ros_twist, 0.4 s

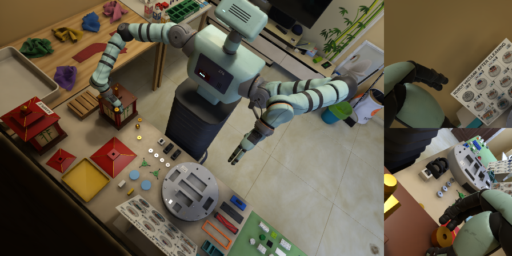R 350 -350 193, 1 0 -100, -5 100 0, 33, tips 13 16 104, 20 62 106, 6 62 105. L 364 292 641, 1 0 -100, -100 -1 -1, 81, tips 13 10 103, 18 -89 104, 3 -90 105. Base. Camera 816 235 1320, -51 -15 -85, -59 77 22

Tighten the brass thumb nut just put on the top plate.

right_twist: {linear: {x: 0.002, y: 0.003, z: 0.002}, angular: {x: 0.01, y: 0.02, z: 0.96}}
right_gripper: {position: 0.033}
right_thumb: {thumb_x: 0.000, thumb_y: 0.000, thumb_z: 0.000}
right_index: {index_x: 0.000, index_y: 0.000, index_z: 0.000}
right_middle: {middle_x: 0.000, middle_y: 0.000, middle_z: 0.000}
left_twist: {linear: {x: 0.005, y: 0.001, z: -0.002}, angular: {x: 0.00, y: 0.00, z: 0.00}}
left_gripper: {position: 0.081}
left_thumb: {thumb_x: 0.000, thumb_y: 0.000, thumb_z: 0.000}
left_index: {index_x: 0.000, index_y: 0.000, index_z: 0.000}
left_middle: {middle_x: 0.000, middle_y: 0.000, middle_z: 0.000}
cmd_vel: {linear: {x: 0.000, y: 0.000}, angular: {z: 0.000}}
